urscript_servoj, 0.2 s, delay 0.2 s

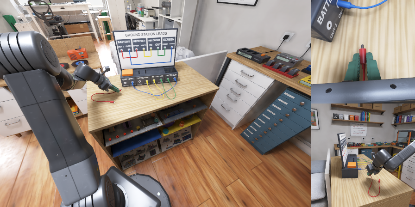R joints 36 42 80 -43 61 106, 415 -479 49, -30 -52 -80, -87 49 1, 11. Torso joints 356. Base. Head -60 45. Camera -128 -72 541, 35 -61 -71, -87 -50 0
servoj([0.6252, 0.7398, 1.4018, -0.7506, 1.0647, 1.8574])
rq_move(228)
set_torso([0.356])
set_base([0.000, 0.000, 0.0000])
set_head([-1.0457, 0.7840])

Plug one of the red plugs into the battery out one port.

servoj([0.7135, 0.6571, 1.5571, -0.8491, 0.7029, 1.5443])
rq_move(255)
set_base([0.000, 0.000, 0.0006])
